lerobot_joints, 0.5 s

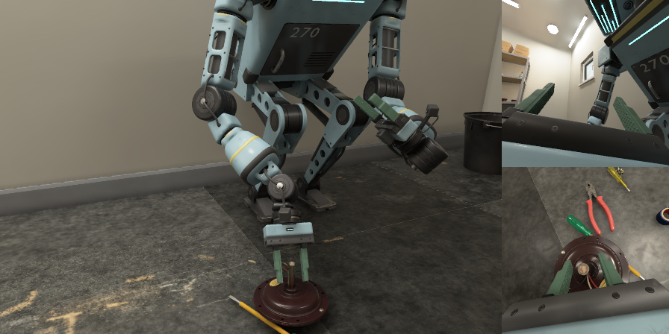R joints 51 21 -36 67 -17 -37 -111, 547 -291 101, 57 -16 -81, -28 -96 0, 48. L joints 64 -14 -10 55 116 -110 73, 465 -58 483, -38 -67 64, -92 36 -17, 110. Torso joints 38. Camera 1212 -684 624, -87 38 -32, 40 92 0
{"right_j1.pos": 51.5, "right_j2.pos": 20.7, "right_j3.pos": -36.0, "right_j4.pos": 66.7, "right_j5.pos": -17.5, "right_j6.pos": -37.4, "right_j7.pos": -111.4, "right_grip.pos": 44, "left_j1.pos": 64.1, "left_j2.pos": -13.9, "left_j3.pos": -9.6, "left_j4.pos": 54.5, "left_j5.pos": 116.3, "left_j6.pos": -110.4, "left_j7.pos": 73.0, "left_grip.pos": 100, "t1.pos": 37.8}

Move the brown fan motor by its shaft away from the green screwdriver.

{"right_j1.pos": 51.7, "right_j2.pos": 20.4, "right_j3.pos": -36.0, "right_j4.pos": 65.6, "right_j5.pos": -17.8, "right_j6.pos": -36.7, "right_j7.pos": -111.1, "right_grip.pos": 1, "left_j1.pos": 64.1, "left_j2.pos": -13.9, "left_j3.pos": -9.6, "left_j4.pos": 54.3, "left_j5.pos": 116.3, "left_j6.pos": -110.4, "left_j7.pos": 72.9, "left_grip.pos": 100, "t1.pos": 37.7}
